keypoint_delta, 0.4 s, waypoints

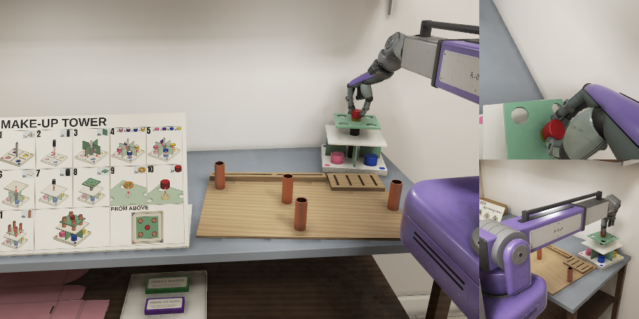R 357 365 1226, -1 100 -1, -57 0 82, 23, tips 14 27 122, 24 65 123, 6 66 123, -8 29 70, -17 31 60. Base. Camera 538, 0 39 92, 100 1 0

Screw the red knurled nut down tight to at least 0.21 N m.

R499500499486500511519500494t502513496i499492498m499495498r500499494l500500498 B500500500
